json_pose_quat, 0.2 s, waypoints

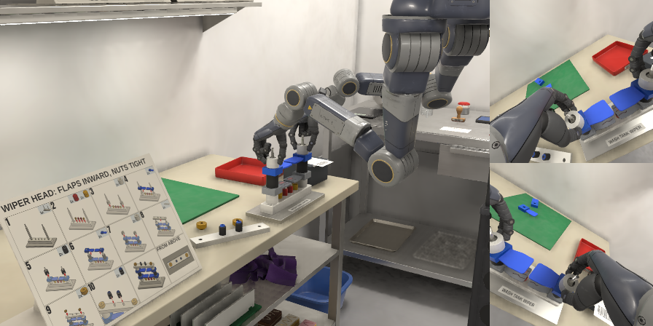R 520 -143 1053, 0 18 -98, 100 1 0, 29, tips 15 24 124, 24 66 125, 6 69 125, -10 40 64, -21 40 58. L 519 37 1053, 0 -17 -99, -100 0 0, 29, tips 15 -24 125, 23 -68 126, 6 -68 126, -10 -41 64, -21 -40 58. Base. Camera -316 1422 1509, 54 -80 -28, -83 -56 0
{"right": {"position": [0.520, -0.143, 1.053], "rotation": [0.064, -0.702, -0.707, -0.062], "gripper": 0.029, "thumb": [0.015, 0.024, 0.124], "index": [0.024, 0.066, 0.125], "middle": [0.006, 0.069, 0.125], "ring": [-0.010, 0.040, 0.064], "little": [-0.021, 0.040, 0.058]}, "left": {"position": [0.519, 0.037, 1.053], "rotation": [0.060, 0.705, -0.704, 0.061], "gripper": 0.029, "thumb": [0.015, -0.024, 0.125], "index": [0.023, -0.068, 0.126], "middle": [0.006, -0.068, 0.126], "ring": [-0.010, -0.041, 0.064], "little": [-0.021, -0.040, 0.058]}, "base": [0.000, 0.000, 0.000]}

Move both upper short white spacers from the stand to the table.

{"right": {"position": [0.520, -0.143, 1.069], "rotation": [0.063, -0.702, -0.707, -0.062], "gripper": 0.014, "thumb": [0.016, 0.033, 0.122], "index": [0.023, 0.061, 0.124], "middle": [0.006, 0.065, 0.124], "ring": [-0.010, 0.040, 0.061], "little": [-0.020, 0.040, 0.056]}, "left": {"position": [0.519, 0.038, 1.068], "gripper": 0.014, "thumb": [0.016, -0.034, 0.123], "index": [0.023, -0.063, 0.125], "middle": [0.006, -0.061, 0.124], "ring": [-0.010, -0.041, 0.061], "little": [-0.020, -0.040, 0.056]}}
